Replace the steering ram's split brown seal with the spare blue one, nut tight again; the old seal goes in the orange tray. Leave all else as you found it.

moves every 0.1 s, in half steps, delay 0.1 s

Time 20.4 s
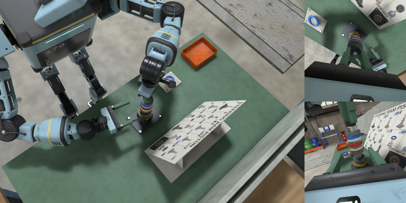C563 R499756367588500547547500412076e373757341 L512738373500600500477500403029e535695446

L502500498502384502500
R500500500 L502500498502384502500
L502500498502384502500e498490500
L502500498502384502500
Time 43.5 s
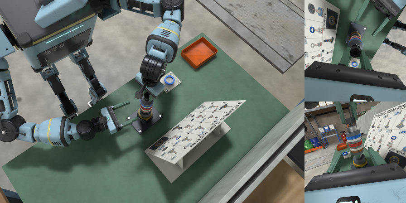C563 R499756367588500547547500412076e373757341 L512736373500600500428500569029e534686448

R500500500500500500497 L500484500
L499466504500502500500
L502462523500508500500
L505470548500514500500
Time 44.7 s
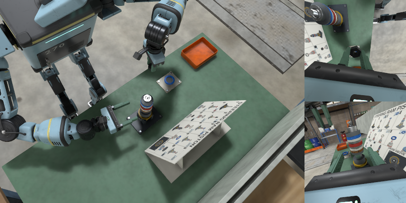C563 R499756367588500547547500412073e372757341 L517737412500600500464500593029e543692486

L502614519500514498500
R504502501 L501620506500510498500
R519500508 L502620500500508500500
R535498517 L502620500500508500500
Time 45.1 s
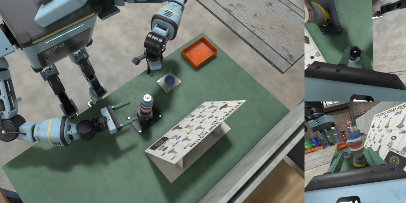C563 R500756367588500547547500412073e374757342 L517762416500600500474500597029e544702488

R546496523 L502614500500508500500e500540488
R549498522 L500606500498508500500e499536485
R543498521 L500584498498506500500e498532487
R539502522 L500562500e498526489
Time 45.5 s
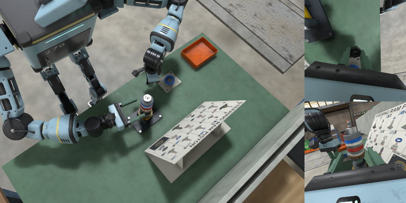C563 R509756371588500547547500412073e384757344 L517786416500600500480500598029e544711485

R535500519 L500544500
R530500516 L502532500
R518500510 L500518500
hold
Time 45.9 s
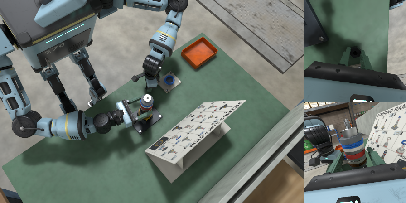C563 R516756375588500547547500412073e390756347 L517795416500600500480500598029e544714484

hold
hold
R500500500500500500460 L500500500500500500540
R500500500500500500460 L500500500500500500540
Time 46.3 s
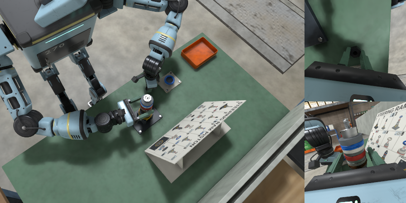C563 R516756375588500547547500412073e390756347 L517795416500600500480500598029e544714484

R500500500500500500460 L500500500500500500539
R500500500500500500460
R500500500500500500490
R500500500500500500490
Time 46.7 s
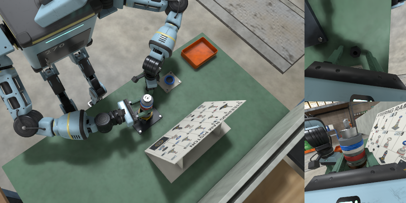C563 R517756375588500547547500412053e390756347 L517795416500600500480500598074e544714484

R500496500500500500490 L500496500
R500480500 L500480500
R500460500 L500460500
R500444502 L500438500
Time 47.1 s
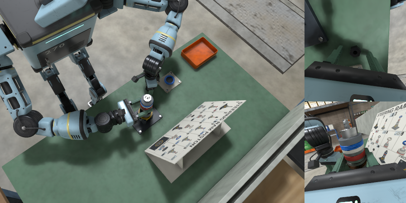C563 R517754375588501547547500412053e390753344 L517793416500600500480500598074e544712485

R498438500 L501424496500500502500
R498434500500498498500 L507414485499500506500e501462504
R500434500 L516412472498500512500e501462496
R500436500 L525422454497500518500
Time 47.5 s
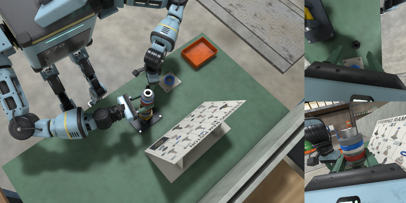C563 R516741375588500548548500412053e391744338 L518776414497600499480500598074e544705486

R496438499 L531438443495498524500
R483444491 L535444434495498526500
R465460481 L536448432495498527500
R443476469 L536450432493498527500
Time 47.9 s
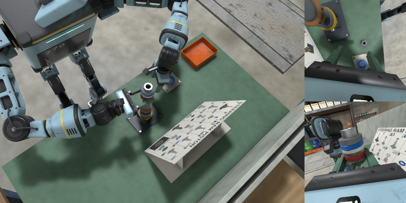C563 R514729374588501547547500412053e388734332 L525762401480598496479499598074e544703479

R428488462 L536450432493498527500
R422496460 L532452431493498525500e492494437
R422498460 L522456431493498525500e488492435
R428498462 L496468436494498521500
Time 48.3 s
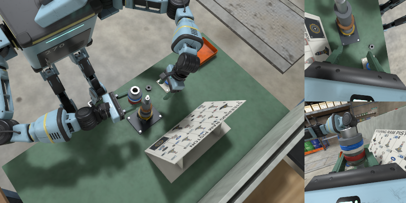C563 R499727366588500547547500412053e372735329 L532752386461592491478500597074e543702466

R437498467e436504496 L470484445495500515500
R452498476 L453500460498500510500
R467500483 L448508476
R483498493 L454510487
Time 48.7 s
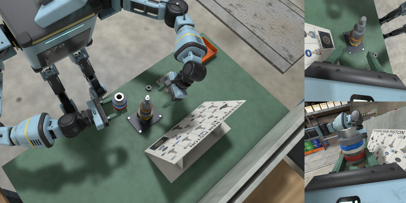C563 R487727359588500547547500412053e361736328 L525749376451587489477499597074e541704458

L465508491
L482506497
hold
hold
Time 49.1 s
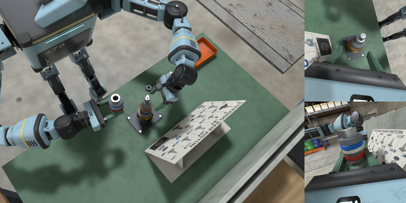C563 R486727359588500547547500412053e360736328 L519751374451587489477500597074e540704458

hold
L490512498
L482528497
L476536495
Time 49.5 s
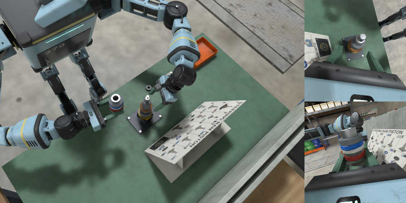C563 R486727359588500547547500412053e360736328 L517754374451587489477500597074e540706458

L476536495
L478532496e498508498
L482526499
R500498500 L490514500
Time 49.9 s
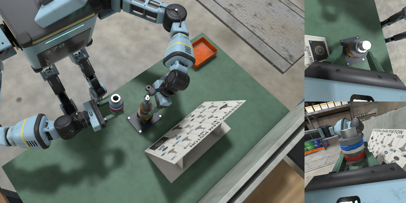C563 R486727359588500547547500412053e360736328 L513760373451587489477500597074e540708457

hold
hold
L500500500500500500474
hold
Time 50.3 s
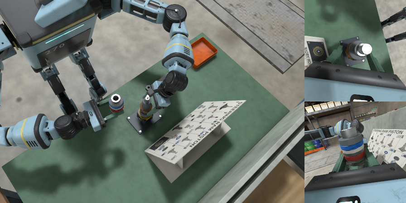C563 R486727359588500547547500412053e360736328 L512761373451587489477500597064e540708457

hold
hold
L500496500
L500476500500500500492
L500450500
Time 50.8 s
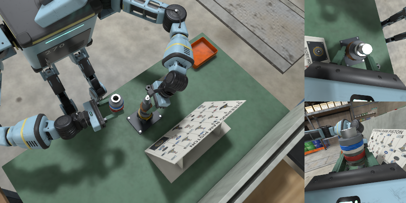C563 R486727359588500547547500412053e360736328 L512760373451587489477499597055e540708457

L500432500
L500426500
L500422500
L498422502e498462502
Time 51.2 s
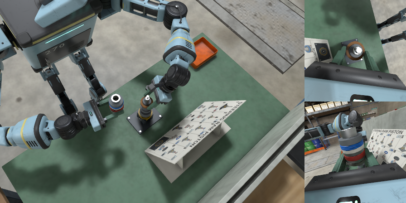C563 R486727359588500547547500412053e360736328 L512746373452587489477500597055e540701457

L498420502e496458499
L505426507e497462506
L526456536500496500500
L548488566500490502500
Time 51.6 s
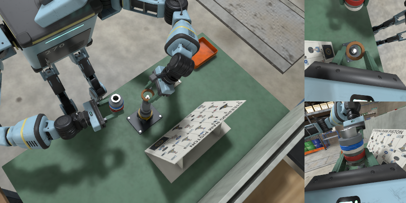C563 R486727359588500547547500412053e360736328 L513730374452587489477500597055e540694459

L564518590500488502500
L569534597500486500500
L569540597500486500500
L569538597500486500500e503514602
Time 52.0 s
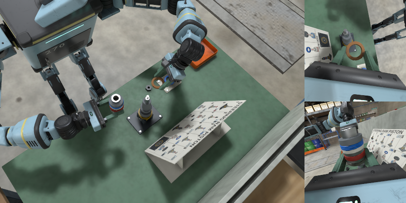C563 R486727359588500547547500412053e360736328 L527734393453587483467500594055e544699481

L569540597502488500500
L571538597500488498500
L570542599500486498500
L570538599500486500500
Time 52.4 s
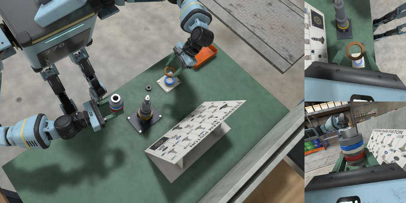C563 R486727359588500547547500412053e360736328 L542743414455587479458501591055e542702502

L569540597502486500500
L569542595502486500500
L569548595500488498500
L568552593500488498500
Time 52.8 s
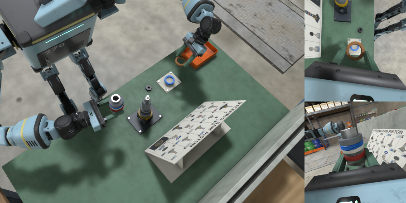C563 R486727359588500547547500412053e360736328 L557752435456586474449500586055e538705515

L566556592500486500500
L564560590500486500500
L564566588502488498500
L561570583502488498500
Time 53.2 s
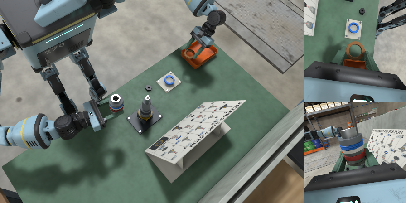C563 R486727359588500547547500412053e360736328 L571764454459586470441500581055e535707521

L556568578500490498500
L549564571500490498500
L537550552500492498500
L524534531
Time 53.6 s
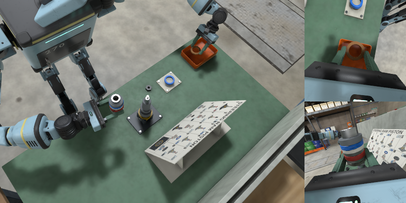C563 R486727359588500547547500412053e360736328 L582779470462586467435500576055e536710519

L513516517e506500489
L503504505502498500500
hold
L498500500500500500500
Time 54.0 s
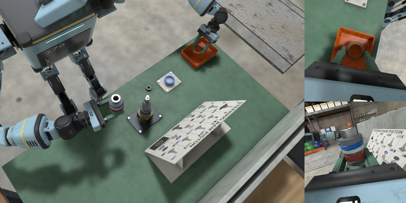C563 R486727359588500547547500412053e360736328 L585782473463587467434500575055e537710518

L498502500
L497514493
L494528487
L496542489
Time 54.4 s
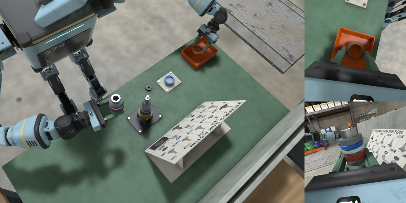C563 R486727359588500547547500412053e360736328 L584784472463587467434500575055e537711517

L499548496
L500544500
L500532500
L500518500
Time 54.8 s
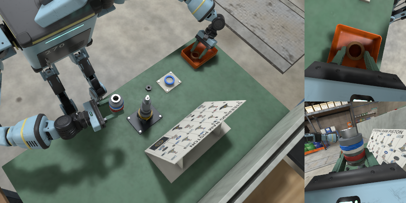C563 R486727359588500547547500412053e360736328 L584793471462587467434500575055e538714514

hold
hold
hold
L500500500500500500511
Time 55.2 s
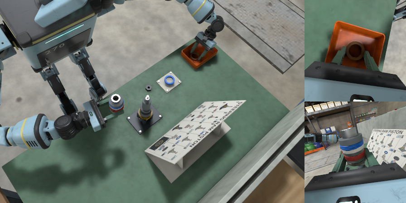C563 R486727359588500547547500412053e360736328 L584794471463587467434500575055e538715513

hold
hold
hold
L500486502
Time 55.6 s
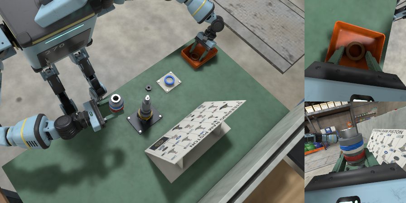C563 R486727359588500547547500412053e360736328 L584795471463587467434500575066e538715513

L500462502
L495434495
L485412483500502500500
L464418463500506500500
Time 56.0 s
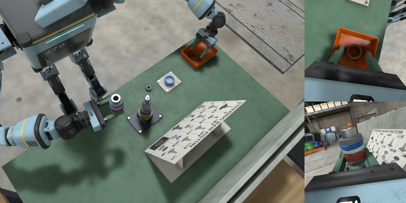C563 R486727359588500547547500412053e360736328 L583782469463587467434500575066e536710519

L440450433500512502500
L423480414500514502500
L417492404500516502500
L414498406500516500500
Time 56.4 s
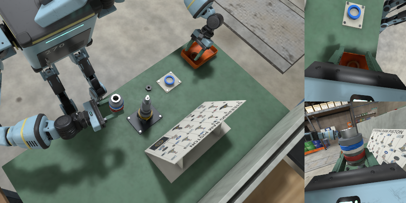C563 R486727359588500547547500412053e360736328 L568775453459587471442500581066e535708521

L414502406500516500500e514498472
L419512411500514502500e518498461
L429524417498512502500
L440532433500510502500
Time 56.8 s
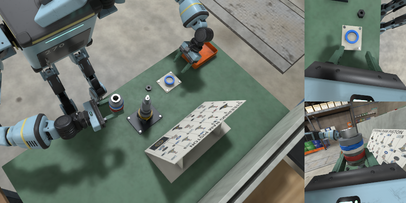C563 R486727359588500547547500412053e360736328 L551778434457587476451500587066e539709513

L460526456500508500500
L478518477
L491508492
hold
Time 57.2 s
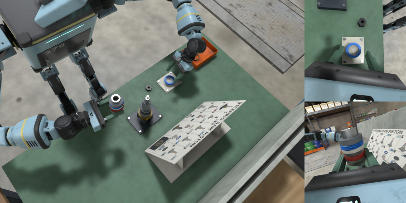C563 R486727359588500547547500412053e360736328 L545782428456587478454500589066e540710508

L500500500
hold
L500510500500500500506
L498528498
L498540498
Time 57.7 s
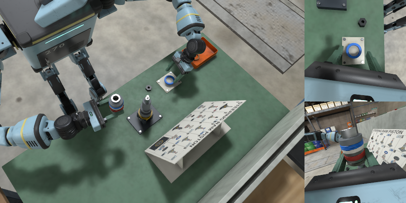C563 R486727359588500547547500412053e360736328 L544784427456587478454500589072e540711508

L501540496
L500530498
hold
hold
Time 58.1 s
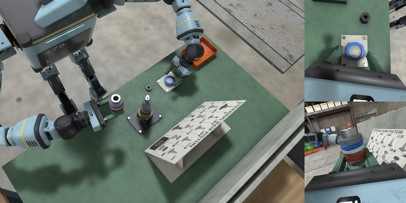C563 R486727359588500547547500412053e360736328 L544791427455587477454500589072e541713506

hold
hold
L500500500500500500476
hold
hold
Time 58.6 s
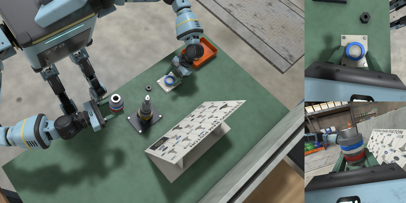C563 R486727359588500547547500412053e360736328 L545790427456587477454500589054e541713506

hold
L500496500
L498474498500502500500
L497446495498504500500
L495416495500506500500
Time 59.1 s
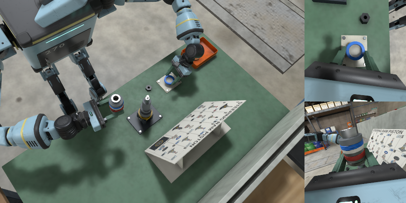C563 R486727359588500547547500412053e360736328 L544787426456587478455500589053e541712507

L491392492500508500500
L492378490500508502500e502466502
L491372486500508502500
L484372477500510500500
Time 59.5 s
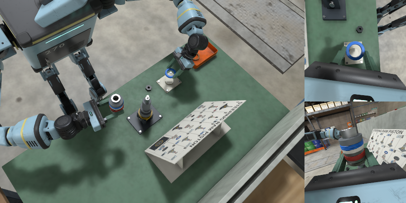C563 R486727359588500547547500412053e360736328 L543763425454587480460500591053e541705508

L476378467500510500500
L469388451502510502500
L460400433502510502500e514466427
L451422417500510500500e511462414
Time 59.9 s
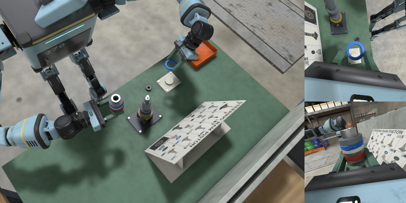C563 R486727359588500547547500412053e360736328 L538738416453587483466500594053e543699497

L443442403498510500500
L437464394498508502500
L435488392500508502500
L434492387500506500500e486486391
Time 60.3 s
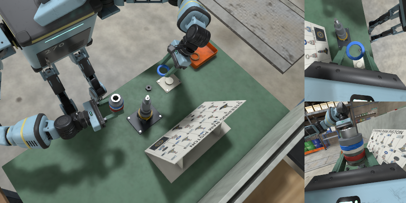C563 R486727359588500547547500412053e360736329 L525727395452587487473500596053e543694475

L437500394500506500500e479486396
L451522417
L468542443498502500500
L487558473
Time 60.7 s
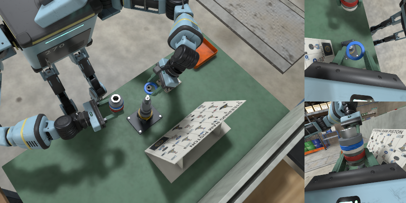C563 R485727359588500547547500412053e360736328 L513730375451587489477499597053e540694457

L497558493
L500554502
L500546502
L500526500
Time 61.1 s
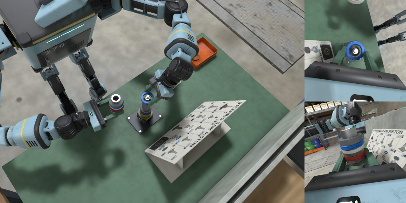C563 R486727359588500547547500412053e360736328 L512742373451586489477500597053e540700457

hold
hold
hold
hold
L502506500
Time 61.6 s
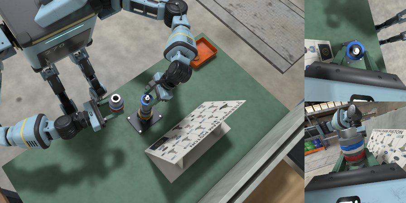C563 R486727359588500547547500412053e360736328 L512744373451587489477500597053e540700457

L502512502
L502520502
L502526500e500504500
L502538500
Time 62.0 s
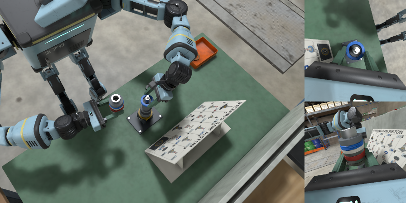C563 R486727359588500547547500412053e360736328 L512748373451586489477500597053e540702457

L500540500
L500544500
L502542498
L502538500
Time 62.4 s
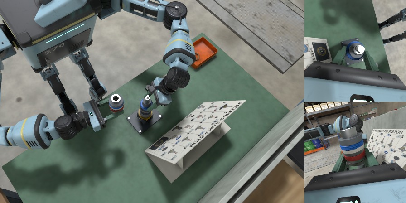C563 R486727359588500547547500412053e360736328 L512757373451586489477500597053e540706457

L502534500
L500520500
hold
hold
